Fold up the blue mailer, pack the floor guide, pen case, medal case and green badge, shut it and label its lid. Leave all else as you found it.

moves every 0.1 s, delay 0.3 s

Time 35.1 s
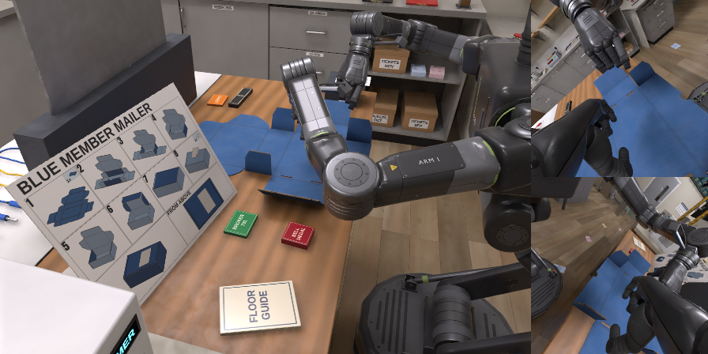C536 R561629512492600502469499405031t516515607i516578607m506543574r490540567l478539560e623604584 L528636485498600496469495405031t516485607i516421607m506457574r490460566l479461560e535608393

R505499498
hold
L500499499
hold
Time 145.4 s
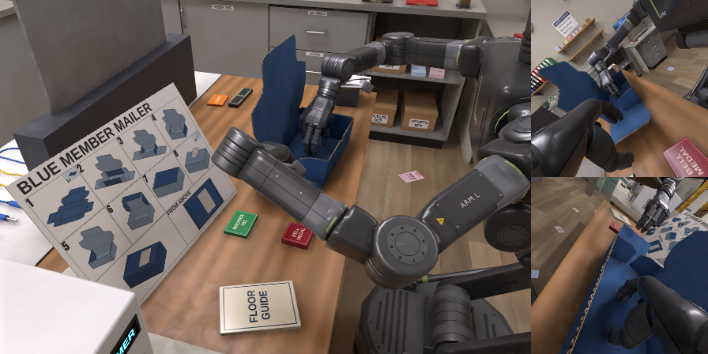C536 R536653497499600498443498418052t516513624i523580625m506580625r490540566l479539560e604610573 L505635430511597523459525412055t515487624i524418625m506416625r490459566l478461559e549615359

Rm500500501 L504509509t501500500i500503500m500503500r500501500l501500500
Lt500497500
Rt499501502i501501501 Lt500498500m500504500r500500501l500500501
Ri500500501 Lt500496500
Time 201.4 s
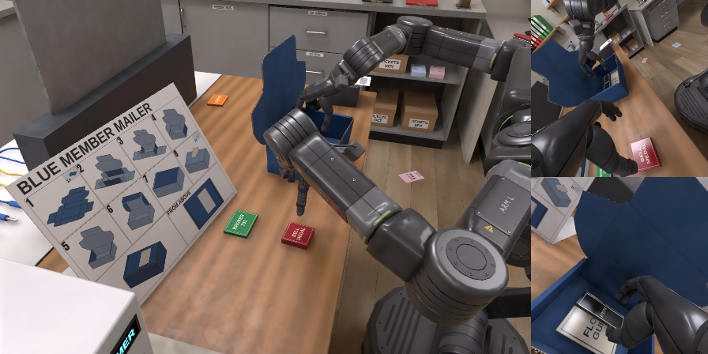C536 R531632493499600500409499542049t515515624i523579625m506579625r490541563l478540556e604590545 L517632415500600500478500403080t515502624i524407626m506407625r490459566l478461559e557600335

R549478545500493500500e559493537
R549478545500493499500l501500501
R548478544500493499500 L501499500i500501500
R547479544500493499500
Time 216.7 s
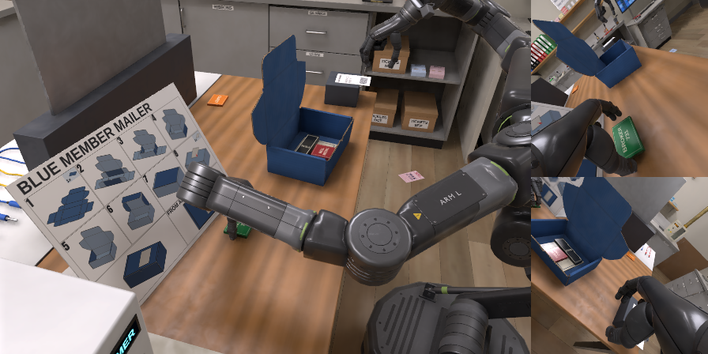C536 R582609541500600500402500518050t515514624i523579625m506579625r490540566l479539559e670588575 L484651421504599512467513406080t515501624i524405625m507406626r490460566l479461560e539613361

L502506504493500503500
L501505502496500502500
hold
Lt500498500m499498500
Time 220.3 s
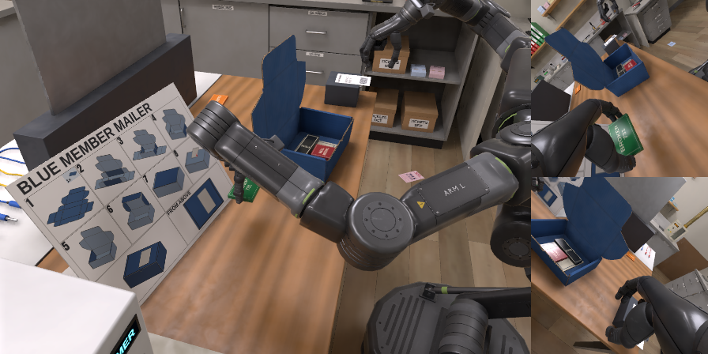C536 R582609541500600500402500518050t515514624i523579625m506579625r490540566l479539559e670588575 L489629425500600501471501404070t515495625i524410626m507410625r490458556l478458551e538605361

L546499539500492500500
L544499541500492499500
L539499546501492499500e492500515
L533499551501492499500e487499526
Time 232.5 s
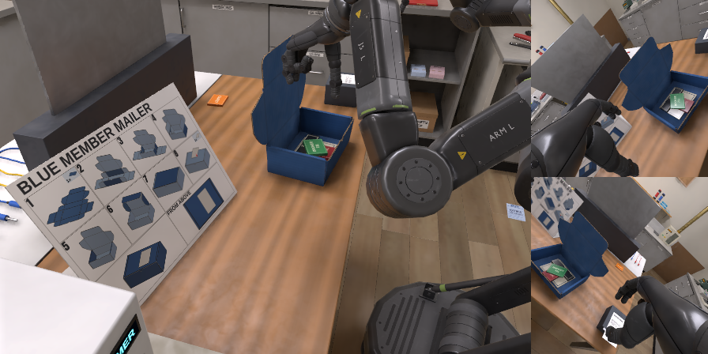C536 R582570541500600500402500518050t515514624i523579625m506579625r490540566l479539559e652579565 L521579436500600500571500429089t515505624i524401626m507402625r490459565l479461559e547585364

Lt551426468i502465478m498462488r494453553l492480540
Lt517418454i502470477m498458479r493408533l481438538
Lt487436460i501483484r494409502l480419510
Lt484467477i501494494m500485488l486440488
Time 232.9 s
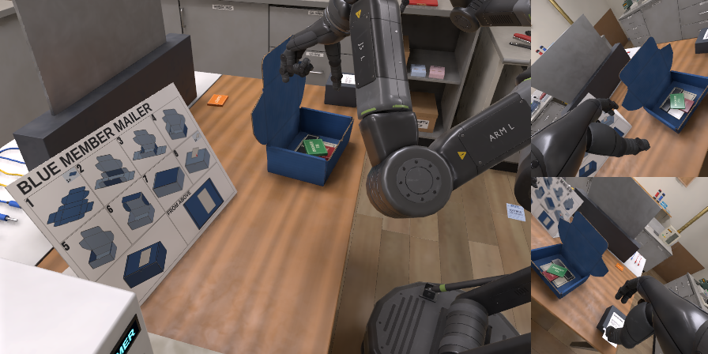C536 R582570541500600500402500518050t515514624i523579625m506579625r490540566l479539559e652579565 L521579436500600500571500429077t560474621i525380617m506384624r489459587l479462568e547585364

Lt486486492i500498498m500495495r500482488l497477487
Lt493496499r500492493l501493493
Rt504502501i501504500m500501501 Lr500494494l501495495
Rt529517498i501519499m500513502r500500505l500500501 Lt497499500l501496496
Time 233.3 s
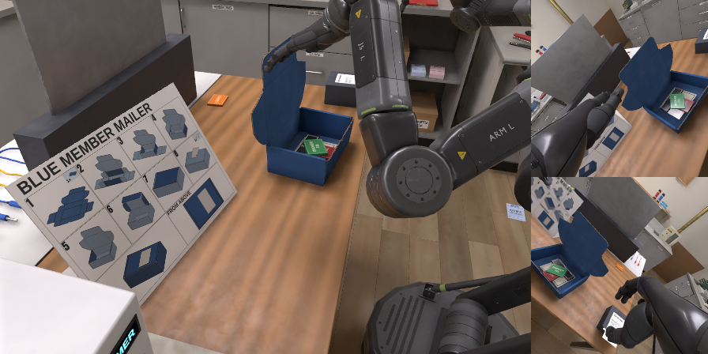C536 R582570541500600500402500518050t515514624i523579625m506579625r490540566l479539559e652579565 L521579436500600500571500429032t562399575i527357598m504348603r483362604l459383590e547585364

Rt550540486i502540491m500538500r498507532l499500516
Rt548560468i502553478m499558487r494547553l492520540
Rt520567456i502540477m498555477r489592534l483562538
Rt489555461i501523482m498535478r491594500l479577512
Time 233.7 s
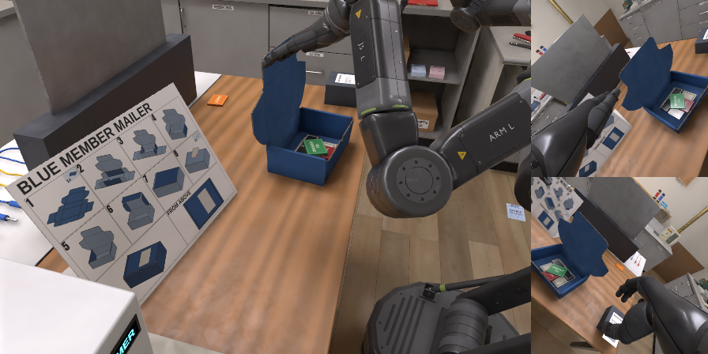C536 R582570541500600500402500518051t533523625i524591625m506587627r490539570l479539560e652579565 L521579436500600500571500429029t556396574i527356597m504347602r483355598l460377585e547585364

Rt488529478i500509491m499514489r499555482l487559488
Rt488512492i500505494m500506494r503517487l497524486
Rt495504498i500503497r503507493l501508492
R494501494500500502500m500502498r501506494l501505495e499498500 L499502502505497497500e503500493
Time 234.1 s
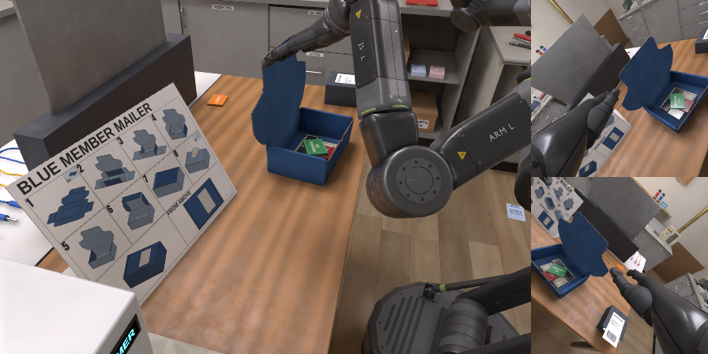C536 R582570541500600500402500518032t564597578i527640601m505650605r479633609l460606599e652579565 L521579436500600500571500429029t555396574i527356597m504347602r483355597l460377585e547585364

R482505485501502504500e496494501 L496507505513492490500e508504486
R469510474502504507500t501499500e489491499 L493512508519488485500e513513486
R460514466503505509500t500499500l500501499e477499492 L491514509522487483500e515522492
R455516463503505510500t499500500e467508484 L491515510522487483500e517527496
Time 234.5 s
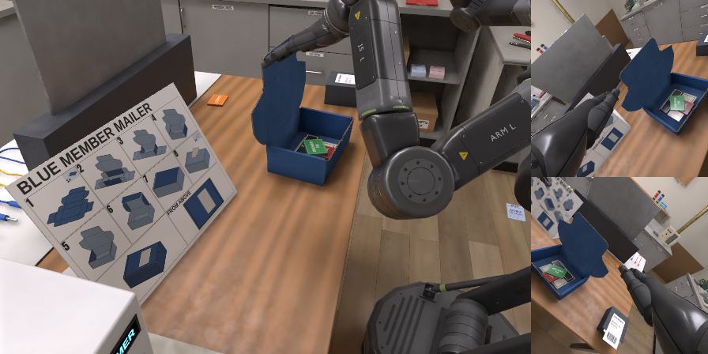C536 R580571540498600500402498518030t556604574i527644596m505654602r482644599l460621586e652578565 L521580437503600504573501431029t555396574i527356597m504347602r483355597l460377585e547585363

R454517462503505511500e462514479 L492515510522487483500e518529498
R454517462503505511500e462514475 L493515510522487483500e520530500
R454517462503506512500e462514472 L494515511522487483500e522532503
R454516462503506512500 L494515510522487483500
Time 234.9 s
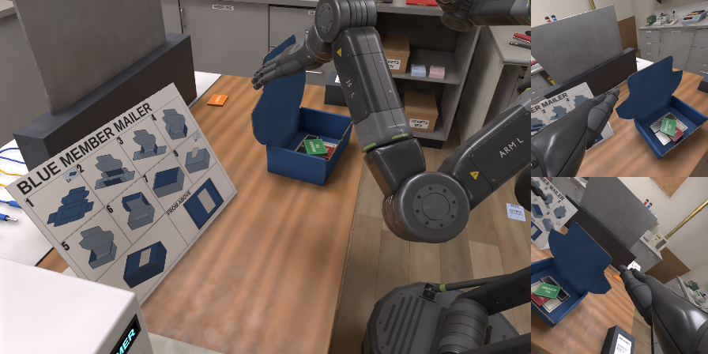C536 R563577527487599505404486525030t556604574i527644597m505654602r482645598l460623585e643578562 L518585442523591535584500445029t555396574i527356597m504347602r483355597l460377585e553592359

R454517462504506511500 L494516511522487484500
R454517463503505511500 L494517512522487483500
R457516466503505511500 L495516512522487483500
R463514471503505510500e476507469 L495516512522486483500
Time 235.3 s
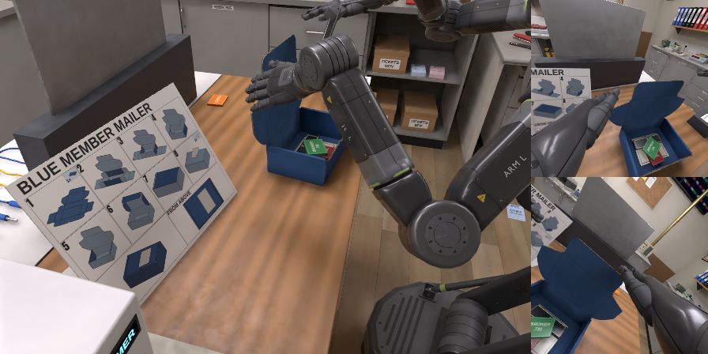C536 R544584512473596511409471531030t555604574i527644597m505654602r482645598l460623585e628583551 L515591448534568565592493460029t555396574i527356597m504347602r483355597l460377585e561604360

R470511476502504508500e480503474 L496517513521486483500
R477508482501503506500 L497516513521487484500
R483506486501502505500 L497515513520488484500
R489504491 L498512510516490488500
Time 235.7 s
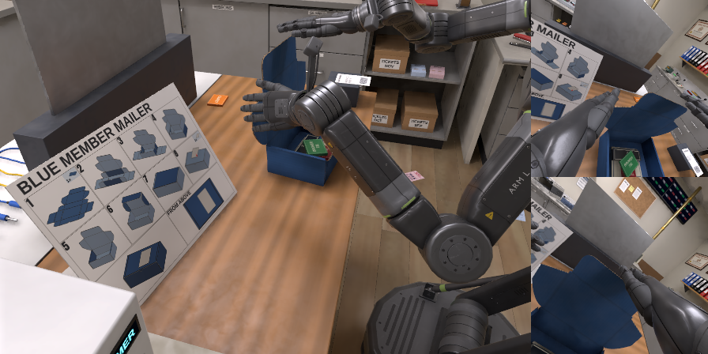C536 R526590499462591517416458535030t555604574i527644597m505654602r482645598l460623585e616587538 L512597453532537587594480474029t555396574i527356597m504347602r483355597l460377585e572617365

R496501496 L500506505508495494500
L501501502
L501498501500500500500
hold
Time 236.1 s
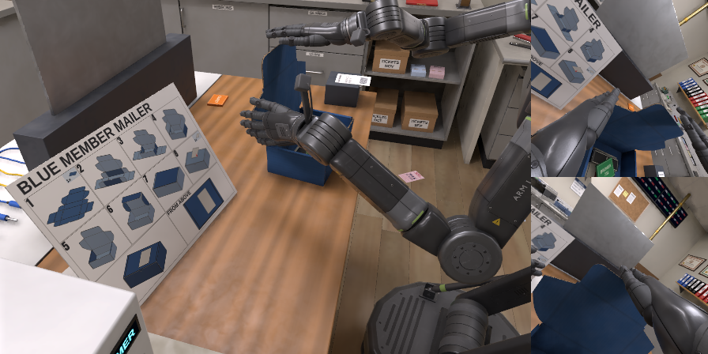C536 R519592494458589519419454537030t555604574i527644597m505654602r482645598l460623585e611588531 L510602458523508597592467481029t555396574i527356597m504347602r483355597l460377585e584627374

R501500501
R500507501 L502499500
R499514501500501500500
R499516501
R501512500
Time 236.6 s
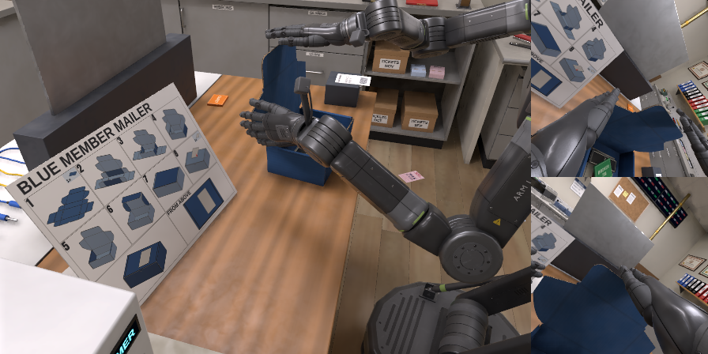C536 R519593494458588519420453537030t555604574i527644597m505654602r482645598l460623585e611588530 L510602458522508597592466481029t555396574i527356597m504347602r483355597l460377585e585628374

R507507498
R513504496
R516504494r500501499
R516505494i501500500r500499500
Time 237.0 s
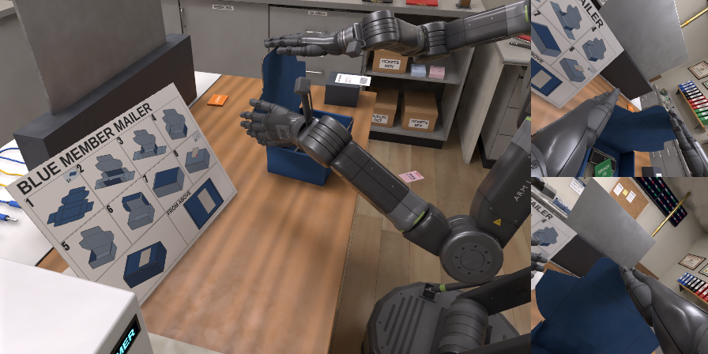C536 R518598494458588520420453537030t555604574i527644597m505654602r482645598l460624583e612591530 L510602458522508597592466481029t555396574i527356597m504347602r483355597l460377585e585628374

R516507494r500499501l500498503e505505502
R516509494499500499500l500497504e505505502
R514512495
R512513496l500495507
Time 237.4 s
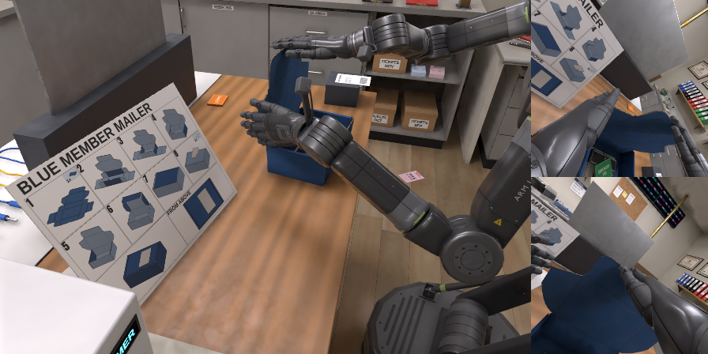C536 R524599492457588521420452537030t555604574i527645595m505654602r482646597l460625582e613593530 L510602458522508597592467481029t555396574i527356597m504347602r483355597l460377585e585628374

R517513493i500497503l500494507
R524513491i500496504m500498502r501497503l500493508
R524517491i500495505r501497504l500493508
R518522493m500498502r501496504l500492508
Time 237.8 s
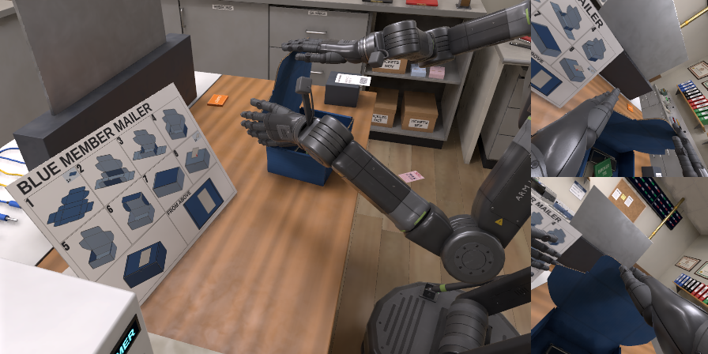C536 R529600489455587521421450537032t555604574i527647593m505655601r482647595l460626581e615595531 L511602458522508597592467481029t555396574i527356597m504347602r483355597l460377585e585627374

R513529495l500493508e510512501
R510536497i500498503r500496505l501492509e512513501
R507537499r500497504e513514501
R506530501i500498503m500501499l501495505e512513501
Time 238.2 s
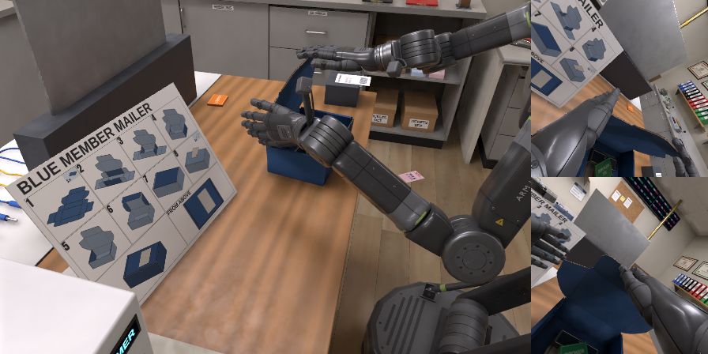C536 R537604485454586522422449537030t555604574i527644595m504653602r482646596l459625582e618599530 L511602457522508597592467481029t555396574i527356597m504347602r483355597l460377585e585628374

R508507506496500498500i500497504r500498502e510505507
R512483513492500499500l500501499e509497514
R515468526484500501500l500505495e518495525
R518468536476501502500r499499501l500503498e530498533
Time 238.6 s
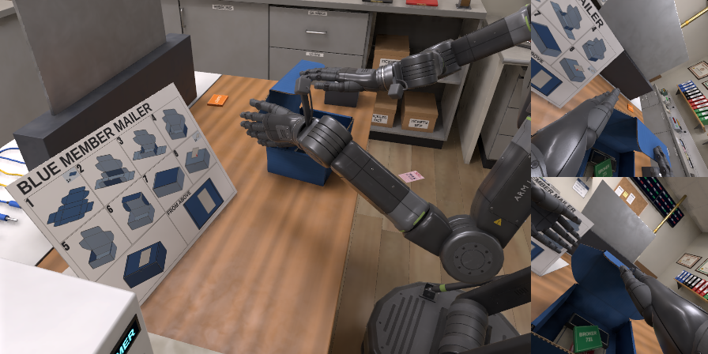C536 R540616484456587521421452537030t555604574i527643597m505654601r483645598l460617591e622604530 L510602458522508597592466481029t555396574i527356597m504347602r483355597l460377585e585628374

R517472541472501503500i500501499l500504496
R516475540471501503500i500502497r499499500
R515478539471501504500i500503497r499500500
R514479538471502504500r499501499
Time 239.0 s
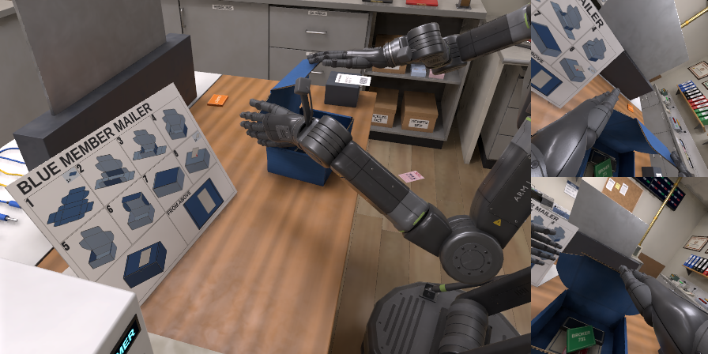C536 R546605494454589500422460548028t555604574i527641600m504654602r483644599l460621587e630603539 L510602458522508597592466481029t555396574i527356597m504347602r483355597l460377585e585628374

R514480538472502504500e545496522
R513481537472501504500r500501499
R511484535472501504500
R508489532472501504500
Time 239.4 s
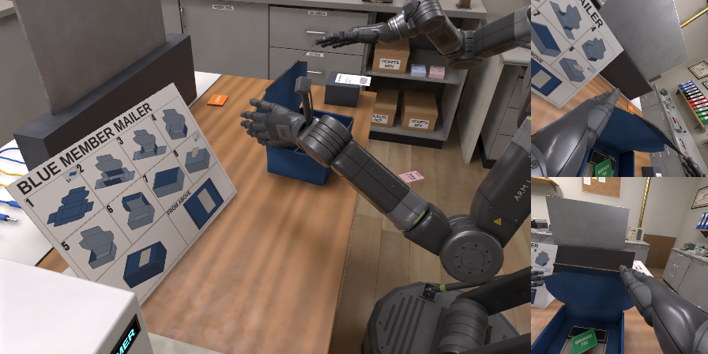C536 R551596508449579467425478562030t555604574i527644597m504654602r482644598l460623585e647603550 L510602458522508597592467481029t555396574i527356597m504347602r483355597l460377585e585628374

R502496528472501504500
R497503524472501504500
R490512518472502504500
R485518513472502504500
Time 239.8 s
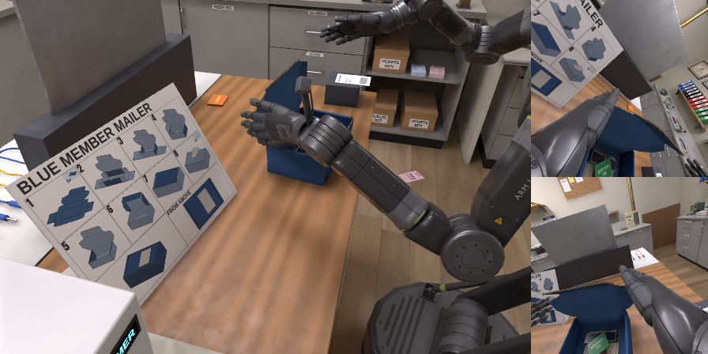C536 R555590521445558440426499567030t555604574i527644597m504654602r482645598l460623585e663602556 L510602458522508597592467481029t555396574i527356597m504347602r483355597l460377585e585627374

R482523507475501503500
R482523505479501503500
R484521502483501503500
R488516501487501502500
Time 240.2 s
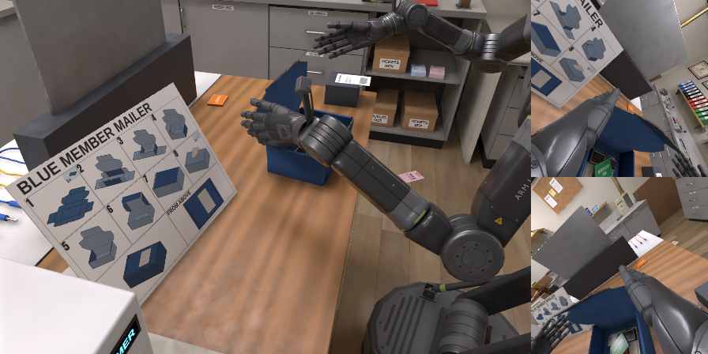C536 R550594527441528424427521565030t555604574i527644597m504654602r482645598l460623585e669607553 L510602458522508597592466481029t555396574i527356597m504347602r483355597l460377585e585627374

R493509500493501501500
hold
hold
hold
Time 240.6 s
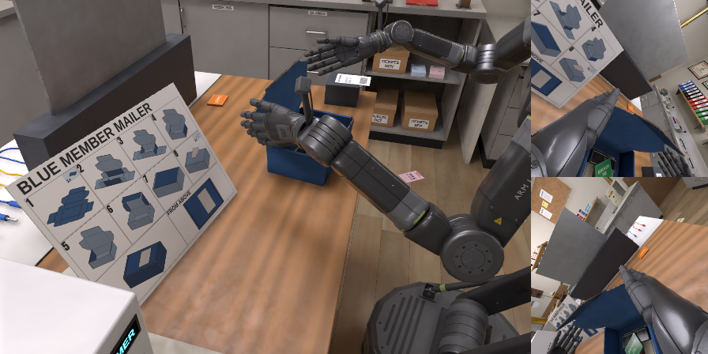C536 R544601528440508421426532559030t555604574i527644597m504654602r482645598l460623585e667613547 L510602458522508597592466481029t555396574i527356597m504347602r483355597l460377585e585627374

hold
hold
hold
R500499499
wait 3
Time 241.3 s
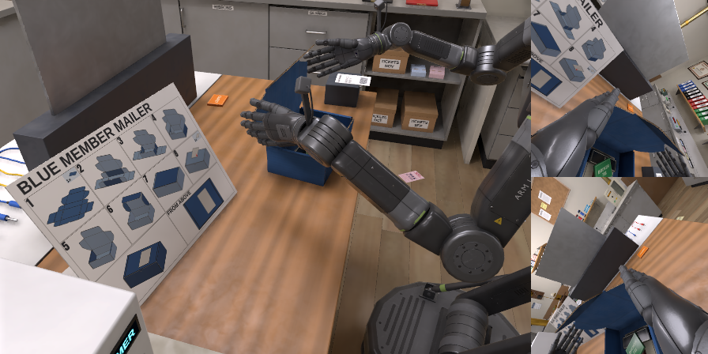C536 R544602528439508421427533559030t555604574i527644597m504654602r482645598l460623585e667614546 L510602458522508597592466481029t555396574i527356597m504347602r483355597l460377585e585627374

R498498492 L503499506500501500500
R495498486500501500500 L505499513
R494499484 L506499514500501500500
R496499486 L507498511
R499499487 L509498509
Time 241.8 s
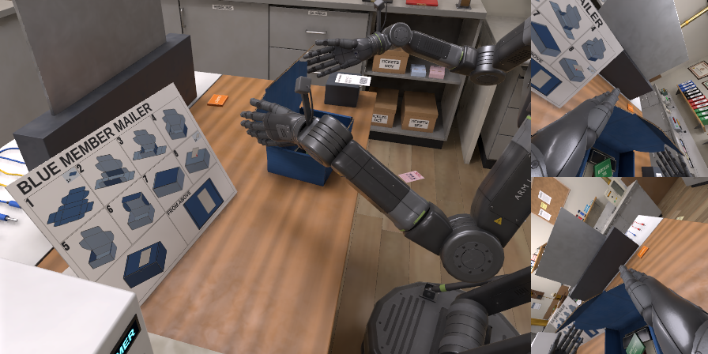C536 R543602527439508421427533560030t555604574i527644597m504654602r482645598l460623585e666614546 L511602459523508597592466481029t555396574i527356597m504347602r483355597l460377585e585627375

R501499487 L511499507
R506499487 L514499503r500503504
R511499485 L518499501
R516499480m500497504r500493509 L524499501m500502502
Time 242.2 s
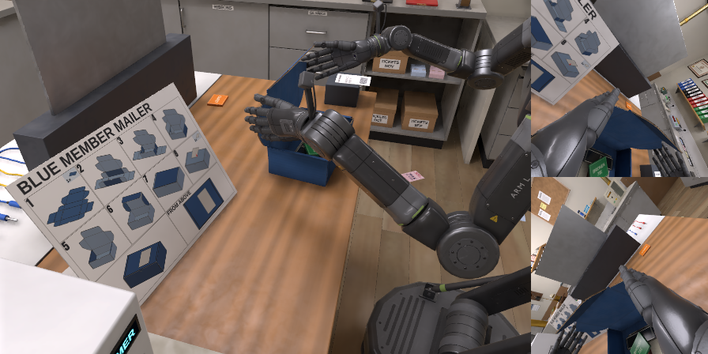C536 R541602522438508422428532561030t555604574i527644597m504654601r482648593l460623585e664616543 L513602463523508597592467481030t555396574i527356597m504346602r483352594l460377585e585628377

R517499474r500492510 L530499503r499505507
R514500471 L530499507m500502503r499506507
R509500470m499495506 L526499511m500502502r500508509
R503500473m499496504r500493507 L521500514m500500501r500507507
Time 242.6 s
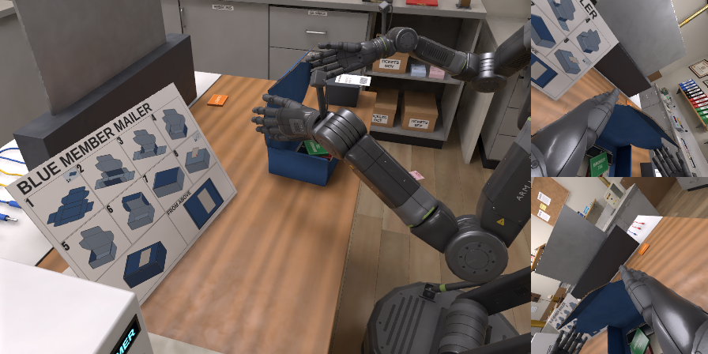C536 R545602519437509423429532562031t555604574i527644597m505657598r482650591l460623585e667618541 L518602463521509597593467483030t555396574i527356597m504345600r482351592l460377585e589630376

R499500473498498500500r500495506 L519500516m500500499
R496500474m499498502e491508488 L517500519r500504504
R495500478r501498502 L513499517r500504504
R499499495r501501499 L503499504m499505505r500499499
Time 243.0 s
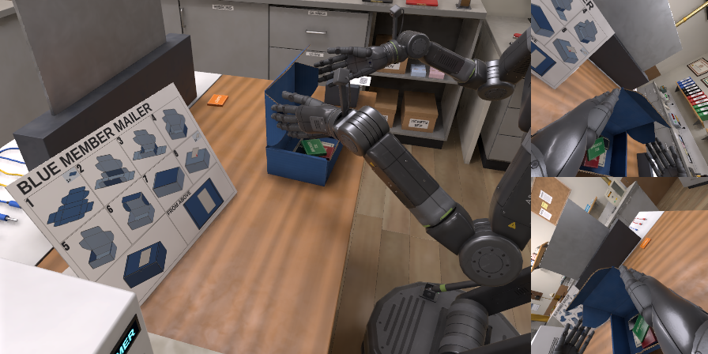C536 R549602508437509422428532562029t555604574i527644597m505653603r482643599l460623585e669622536 L529602466522509597593467482029t555396574i527356597m505347603r482356598l460377585e596632376

R504499513m498499502r501502498 L492499489m499501500r500496496
R505499527r500504495 L482500480m500499498
R499499532499501499500r500503496 L476499481500500499500m500497494
R480493532497506493500m499497503 L463493495497494494500m500497494r500499499e472492510
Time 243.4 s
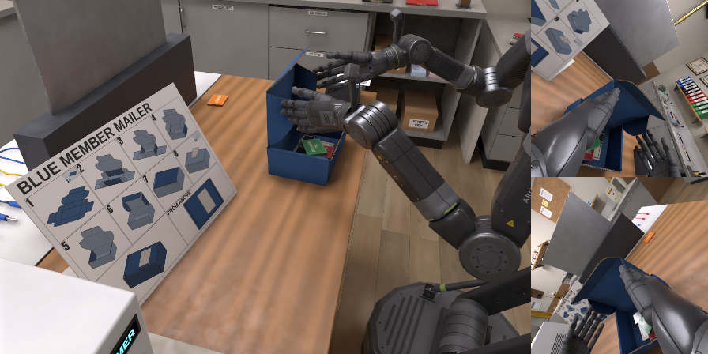C536 R548602501438508422428533561029t555604574i527644597m505653603r483640603l460623585e666624532 L533601471523508597592467481029t555396574i527356597m504348604r482360602l460377585e598634380

R462486531495512486500m500500499 L452486509493487488500m500498496e457489530
R452482523494516482500m501502498r500501499 L451482521490483484500m500499499e451485543
R455484515494517482500m501503497 L459483524490483484500
R472488506496512489500 L477488517493489490500
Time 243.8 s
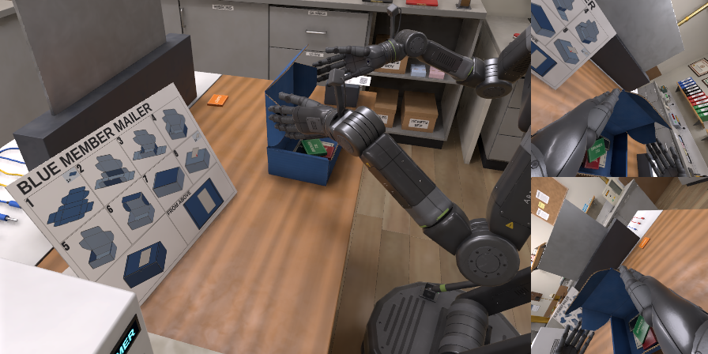C536 R547601513436509424431536562029t555604574i527644597m503651605r483644598l460623585e666620538 L524601465521509597592463484029t555396574i527356597m504348603r482356598l460377585e592631377

R491493501499505496500 L493494506497495496500
hold
hold
hold
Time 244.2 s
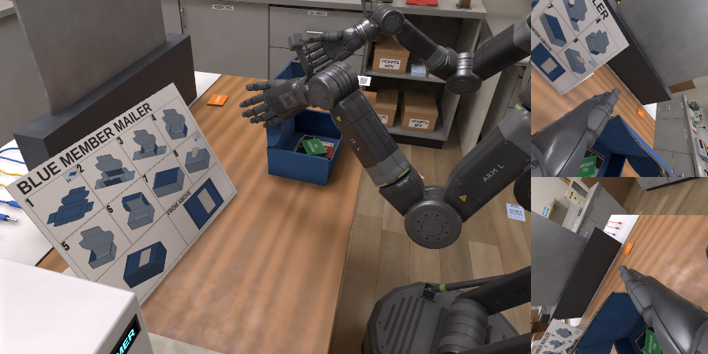C536 R529595521425518436454555570030t555604574i527644597m504654602r483645597l460623585e644615536 L506595474504518598583445507029t555396574i527356597m504347601r482355597l460377585e575625393

R486501495500494500500 L502500504500495500500
R475501488500490500500 L504500507500490500500
R480499481500492500500 L510499512500492500500e507504506
R494498477 L515498515e500500498
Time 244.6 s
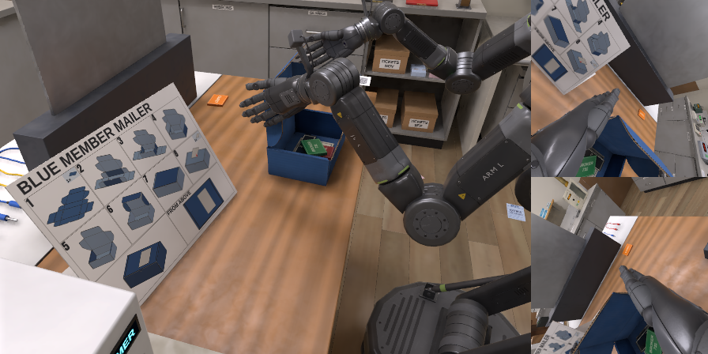C536 R530595520425518437454554571030t555604574i527644597m504653602r483645597l460623585e644615536 L507595473503519598583445508029t555396574i527356597m504347601r482355597l460377585e575625393

R501497476500499500500 L516497516e499500500
R501498476 L515497516e501501507
R498498480 L511498517e499499506
R497499483 L508500515e498499504
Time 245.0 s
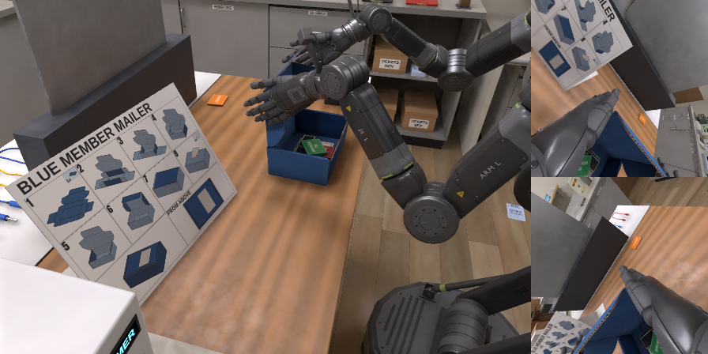C536 R523595514431519430448555566030t555604574i527644597m504653602r483645597l460623585e637613534 L509595478493519598582445516029t555396574i527356597m504347601r482355597l460377585e577626395

R501502487500500501500 L508502509501500501500e503502500
R508505488500499503500m500496503l500497503 L513505503502501502500r500503504l500502502
R520507486500499505500i500497503m500496503r499496505 L524507497503501503500i500503503r499503504l500502503
R529508483499499506500m499496504r498496505l499496504e530518497 L532508493504502505500r498504505
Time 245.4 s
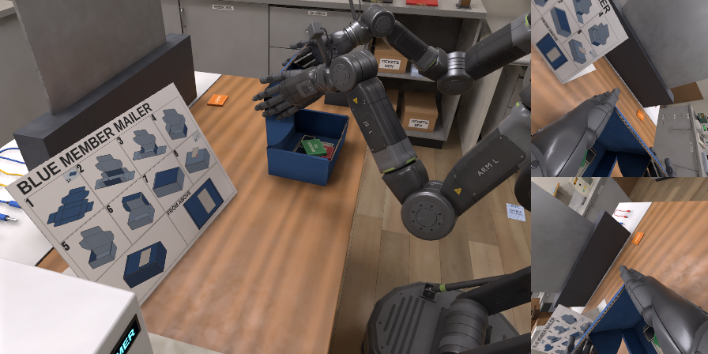C536 R522595507431520430448554566030t555604574i527644597m504654602r483648594l460625583e635614531 L514595483493520598582445517029t555396574i527356597m504347601r482352593l460376584e576625397

R531509482499498508500i500500499m498495504r497495506 L534509492505502506500i499502501r497505506l500503503
R528511484500498509500i500502497m497500498r497495506l499497503 L532511493506502508500i500499498m500500501r497508509l499502502
R525514485500498509500m497501497r497495506l499497504 L529513495506502508500m500500501r497509511
R524516485500498509500m497502496l499497504 L528515496506502508500i500499499m499501502r497510512l499502502
